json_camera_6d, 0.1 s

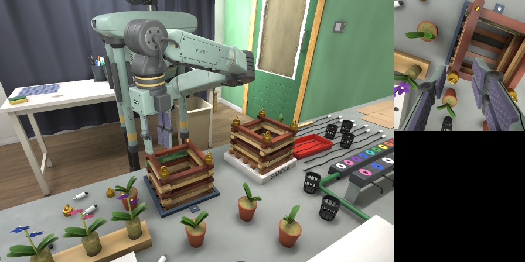R -101 31 551, 1 89 46, 69 -33 64, 36. Base. Camera 471, -1 -89 -46
{"arm": {"position": [-0.101, 0.031, 0.551], "rotation": [-0.723, -0.311, 0.617, 0.691, -0.333, 0.641], "gripper": 0.036}, "base": [0.000, 0.000, 0.000]}

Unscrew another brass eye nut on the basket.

{"arm": {"position": [-0.038, 0.018, 0.558], "rotation": [-0.556, -0.372, 0.743, 0.831, -0.264, 0.490], "gripper": 0.036}, "base": [0.000, 0.000, 0.000]}
